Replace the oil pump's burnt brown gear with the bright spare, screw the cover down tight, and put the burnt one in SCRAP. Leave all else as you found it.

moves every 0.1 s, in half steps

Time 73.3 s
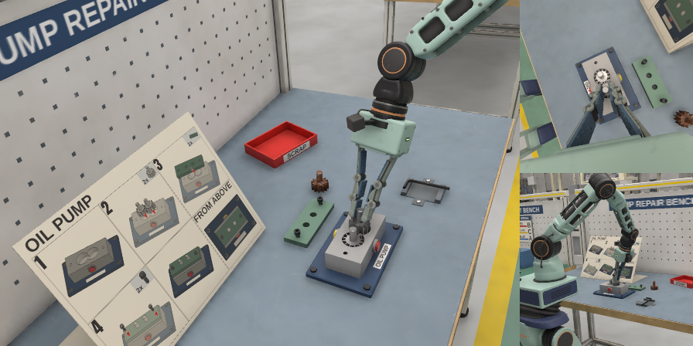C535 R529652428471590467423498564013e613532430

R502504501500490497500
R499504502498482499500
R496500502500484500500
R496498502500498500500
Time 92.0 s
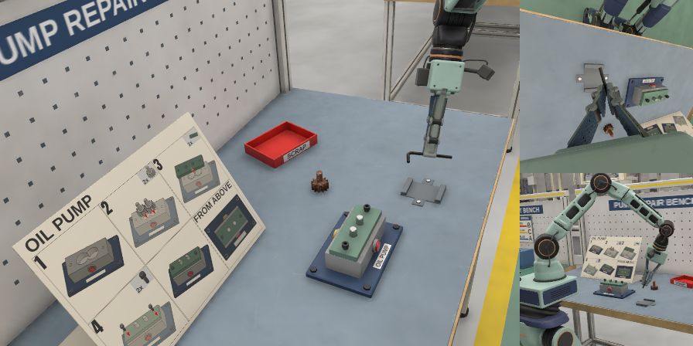C535 R571647467483591463495462408005e589530425

R485496480524430512500
R483496480522430511500
R483496480522430508500
R484498481520430507500
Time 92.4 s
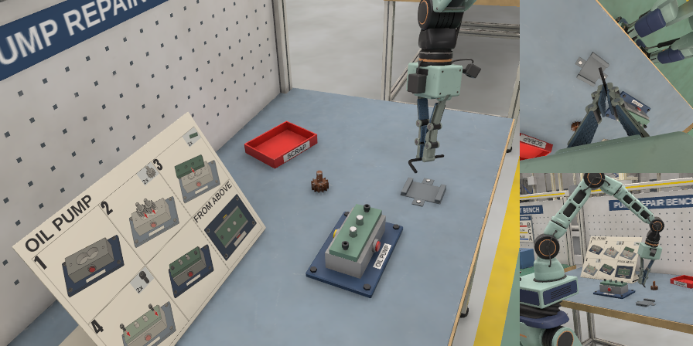C535 R568646463493596473546479414005e588524418

R484496481516430506500
R483496480515428504500
R484496479514426502500
R484496479513428500500
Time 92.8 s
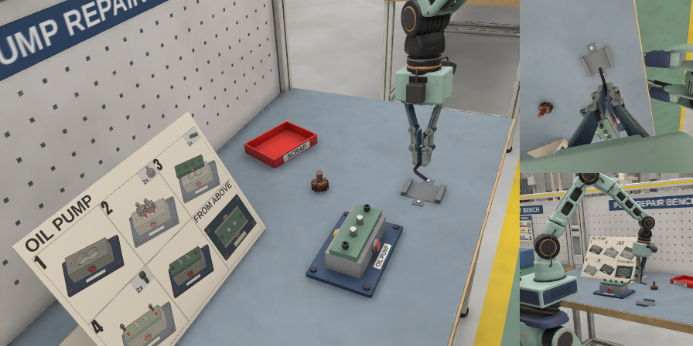C535 R565646460501598481582488443005e587519411

R483496480510428498500
R483496480508426494500
R484496479506426492500e498490477
R484496479504428493500e498490480
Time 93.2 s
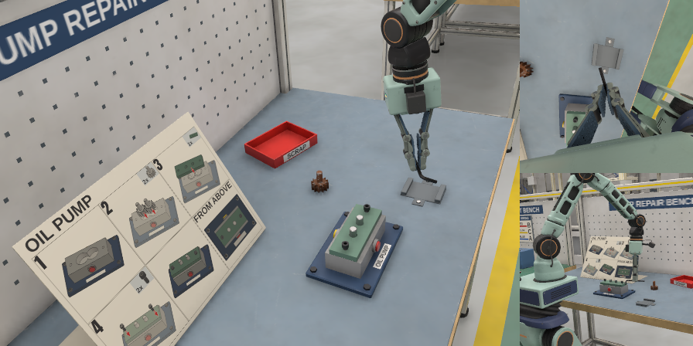C535 R561645454513599493599487501005e586517405

R484496481502428491500e493492481
R483496480502428488500
R485496480499428486500
R484496479497428485500
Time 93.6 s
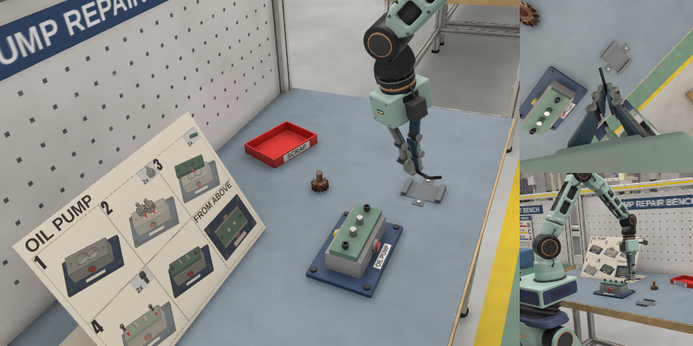C535 R558644450523597503582479553005e584515401

R484496479496430483500
R483496480494430482500
R484496481491430479500
R484498479491430477500
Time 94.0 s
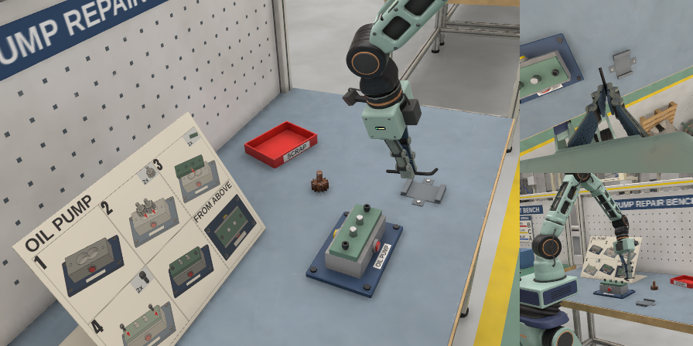C535 R554643446532594513541474588005e580515399

R484498479489432475500
R484496479486432473500
R485496480485434472500
R485496480483436470500
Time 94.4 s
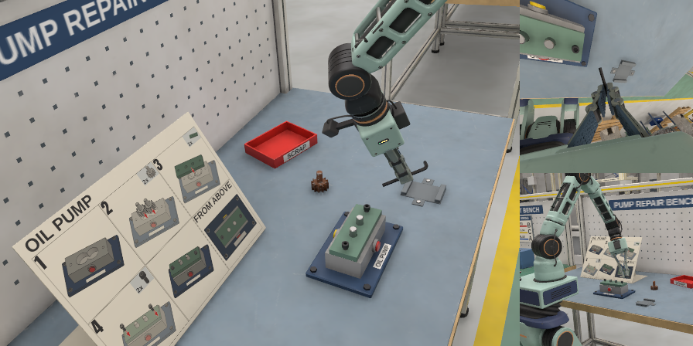C535 R551643442541589522494479598005e575517398

R484496479482436469500
R483496480481436466500
R483496480480438465500e472518508
R484496479478440464500
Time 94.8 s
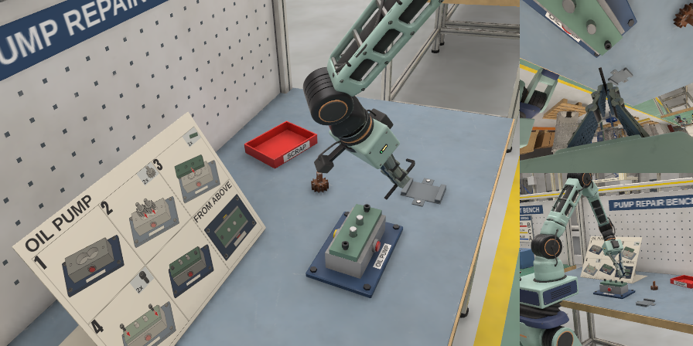C535 R547641437550580532441504581005e569520398

R485496480475442461500
R485498480474444460500
R484498479472446458500
R483496480472448458500
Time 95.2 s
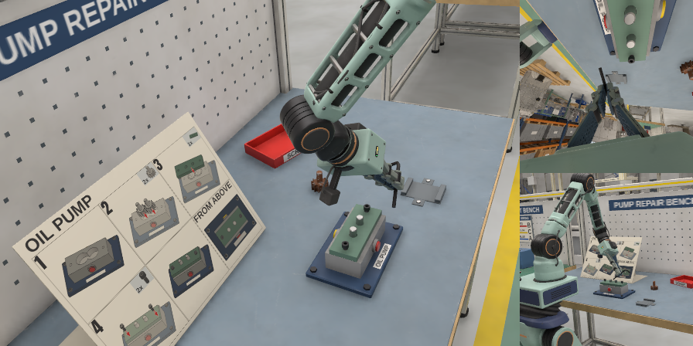C535 R544641433558571540421539547005e562525400

R484496479471448457500
R485496480469448456500
R485496480468452455500
R484496481467456452500
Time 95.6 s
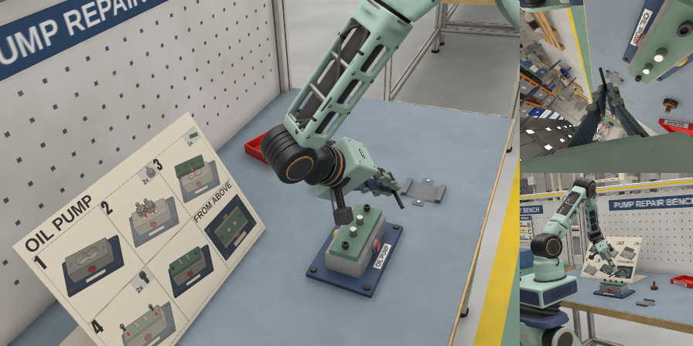C535 R540640429564560547430571504005e555531400

R485498480467458452500
R485502480468460455500e466540506
R489514485476468464500e469540508
R492528491484480476500
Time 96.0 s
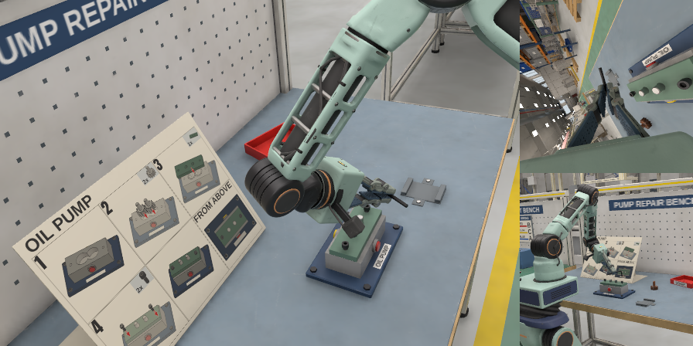C535 R537641425568550553458586473005e547540401

R495528496490490487500
R500520500
R502510501
R500504500
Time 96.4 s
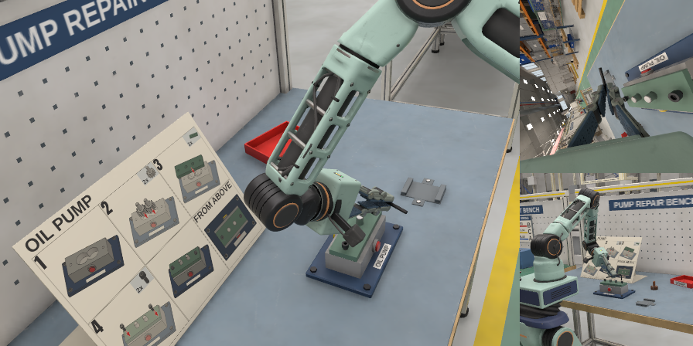C535 R537645425568549554462587469005e544544402

hold
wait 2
R499502502
R497506503
R497506503
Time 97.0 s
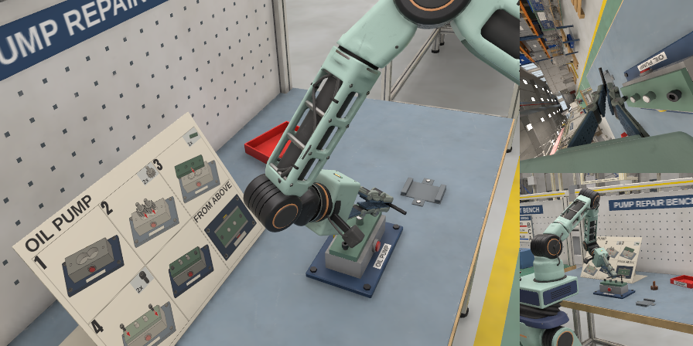C535 R537646425569549554462587469005e544545402

R499504502
R500504500502500501500
R500506500
hold
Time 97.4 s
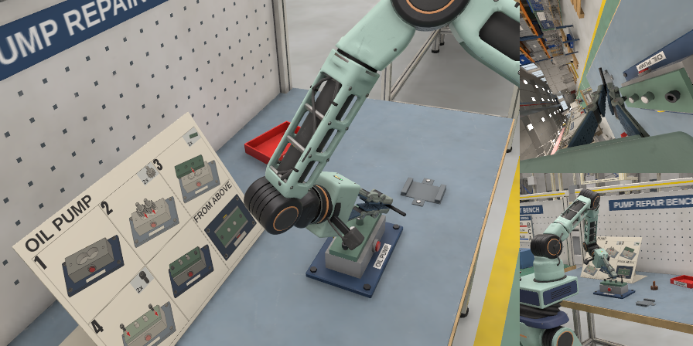C535 R537647425568549554461587470005e544545402

R498504499
hold
R500504500
hold
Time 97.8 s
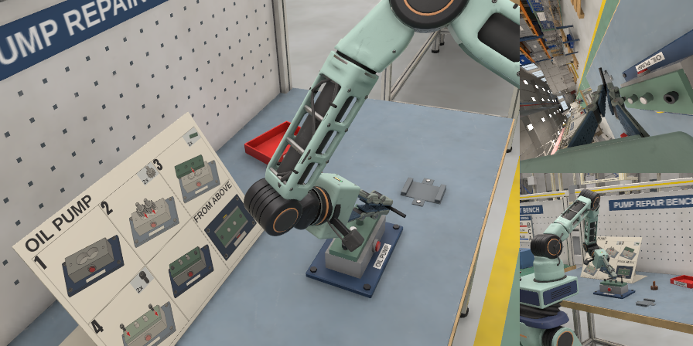C535 R537648425568549554461587470005e543546402

R500500500500500500500
hold
R498502499500502500500
R498504499500504500500
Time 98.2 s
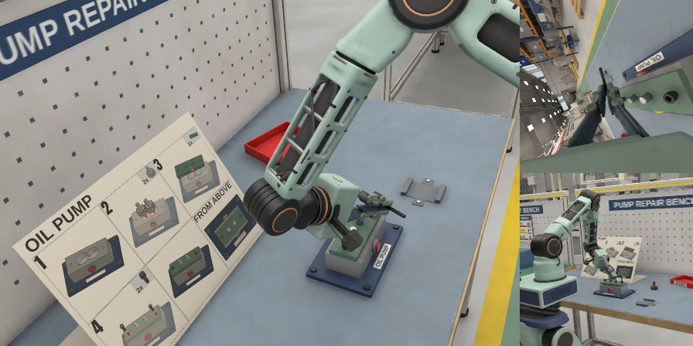C535 R537648425569549553461587470005e543546402

R494504498500516500500
R488502498500528500500
R484502497498536499500
R486502498499536502500
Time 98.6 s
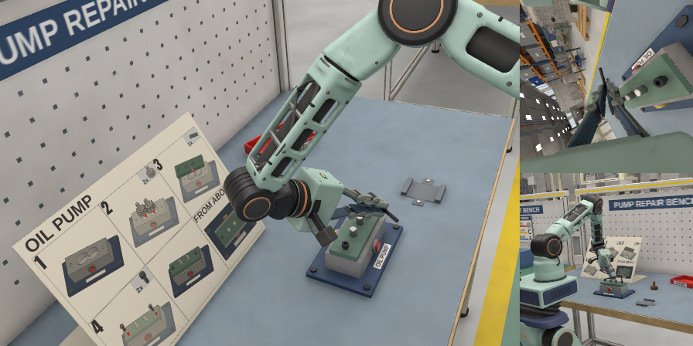C535 R534648425580548536456587479005e541552405

R488502498500530503500
R490502499500524503514
R494502500500514500500
hold
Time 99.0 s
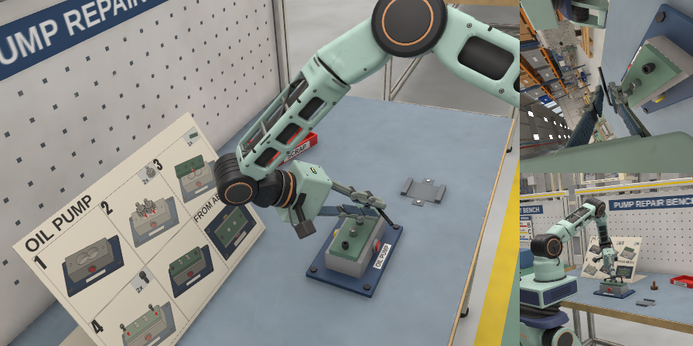C535 R532648424584549524453587486020e540556408

hold
hold
R500500500499500507500
R501500498496500515500
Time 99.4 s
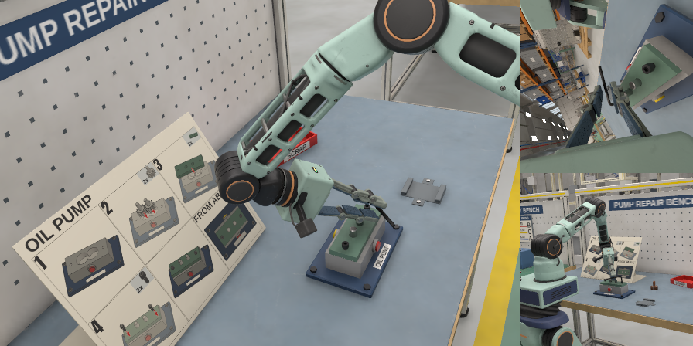C535 R532648424582552524450585486020e541555408

R504498501491500526500
R504500501489500538500
R504498501488500542500
R504498501488500545500
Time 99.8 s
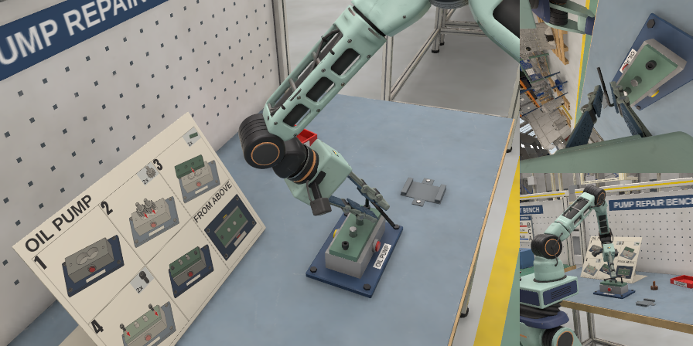C535 R533648425565574519429567479020e553541411

R503498503487500547500
R504496501485500545524
R504496501485500545500e597440506
R503498503485502545540
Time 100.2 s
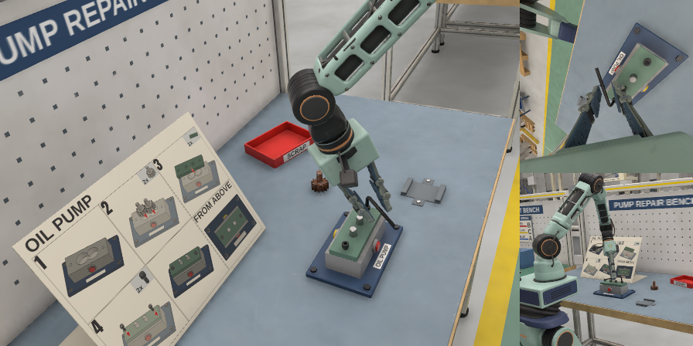C535 R534648425536593511411537474032e572526412

R505498504485502545539
R502498501487500544500
R493502499489500541500
R483506499490500533500
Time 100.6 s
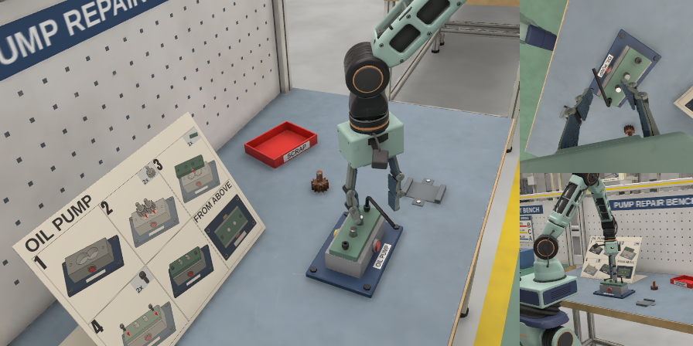C535 R534648425505600502404506472066e591518410

R477510499493500520500
R477510499
R486508498
hold
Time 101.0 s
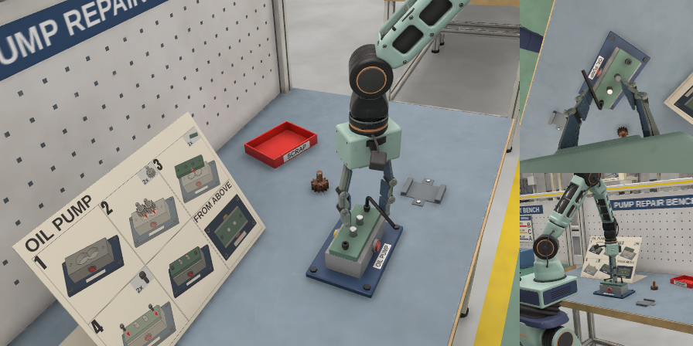C535 R530650424500600500404500472066e592519412

hold
hold
R478500489500498500500
R455500483
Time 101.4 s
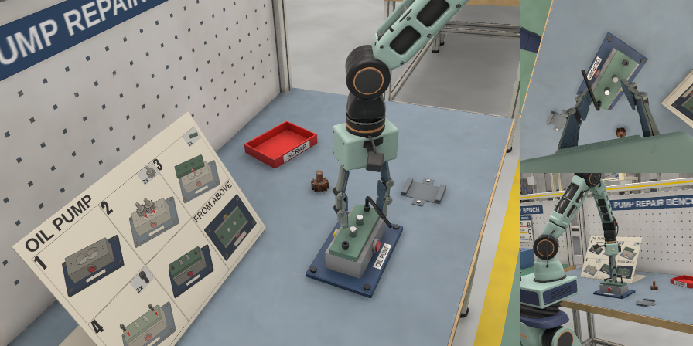C535 R529650424499600500404499472066e591519412

R432500497500496500500
R422500521500494500500
R438500549500494500500
R465500573500494500500
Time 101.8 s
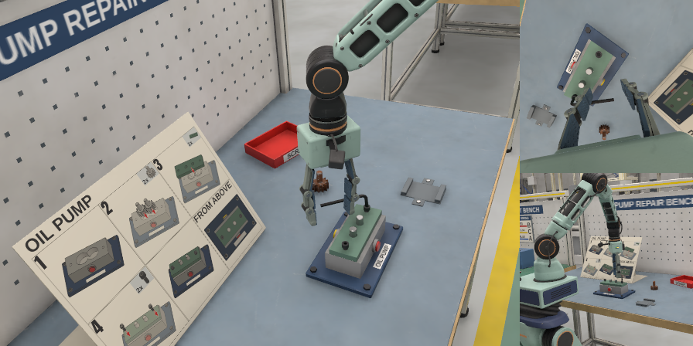C535 R513650430500600500405500468066e583526417

R506500583
R542500574502496501500
R572500545502494501500
R585498511502494501500
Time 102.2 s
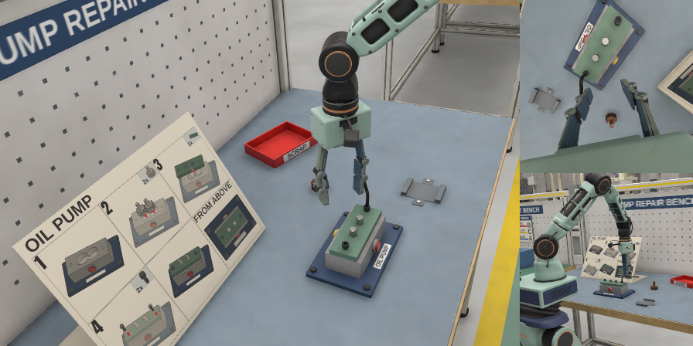C535 R523650442500600500407500464065e589528422

R578500472500494500500
R560500438500494500500
R524500418501494498500
R488500414500494497500
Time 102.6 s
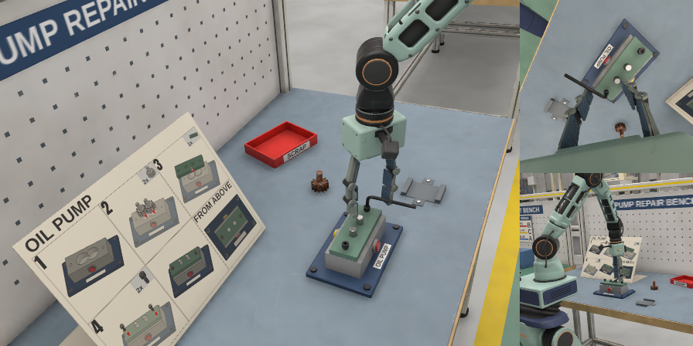C535 R534650431499600501408500461066e596520414

R450500429498494499500
R427500457498496499500
R417500496498496499500
R422500531499494502500
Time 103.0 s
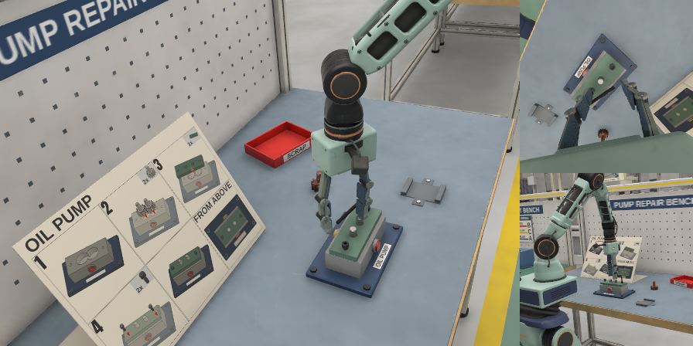C535 R518650423500600500410501456066e586522414

R452500564499494502500
R483500582500494500500
R524500580502494501500
R557500563502496501500
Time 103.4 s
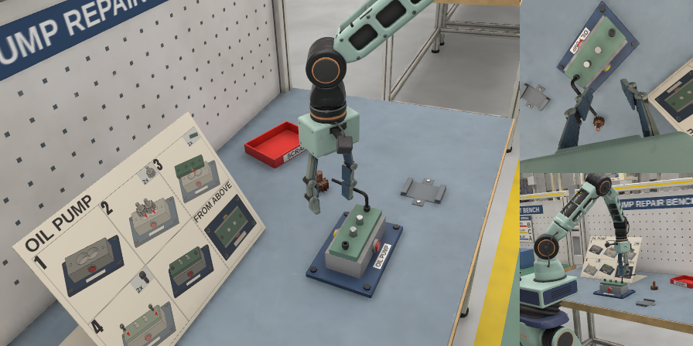C535 R517650439500600500412500453066e585529422

R579498530502496501500e561482502
R585500493500494500500
R571500456500494500500
R546500426500494500500
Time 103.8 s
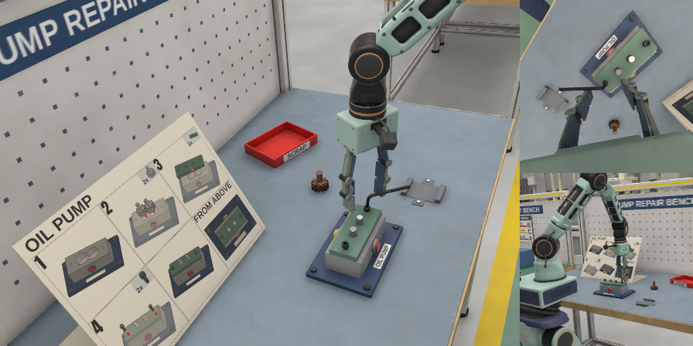C535 R533650435499600500414500449066e597523419

R508500416500494500500
R472500419498494499500
R438500443498494499500
R419502471
